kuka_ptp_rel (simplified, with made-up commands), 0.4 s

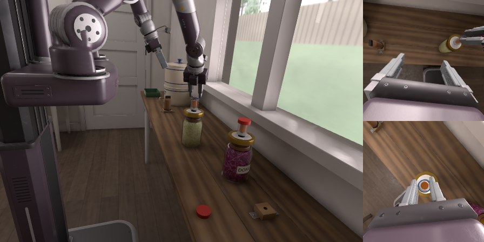R joints -27 44 5 101 62 15 92, 490 81 999, 24 37 -90, 83 -56 -1, 31. L joints 25 6 10 138 81 16 68, 386 274 1101, 46 -8 -89, -17 -98 0, 94. Torso joints 805. Base. Camera 123 -784 1219, 31 88 -35, 95 -31 7

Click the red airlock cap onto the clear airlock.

R: PTP_REL {A1 3.46, A2 -8.01, A3 5.40, A4 5.00, A5 8.25, A6 -0.87, A7 -8.70}
L: PTP_REL {A1 -0.08, A2 -0.06, A3 -0.01, A4 0.06, A5 0.04, A6 -0.05, A7 0.03}
